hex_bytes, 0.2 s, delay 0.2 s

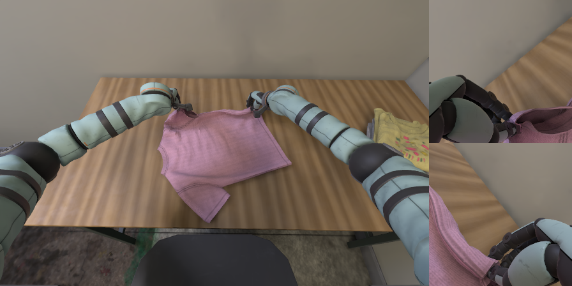R 149 571 552, -12 98 16, -31 -19 93, 0, tips 12 38 102, 22 45 104, 4 47 104. L -134 509 496, 9 98 16, 10 15 -98, 0, tips 15 -37 103, 19 -47 106, 4 -43 104. Base. Head 0 52. Camera 615, 0 83 56, 100 0 0

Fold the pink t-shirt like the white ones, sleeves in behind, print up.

7FA7EB7F783C7EE71DFFF8008008008008008008008008008388F37E67B97C1801FFF800800800800800800800800800800800800800800
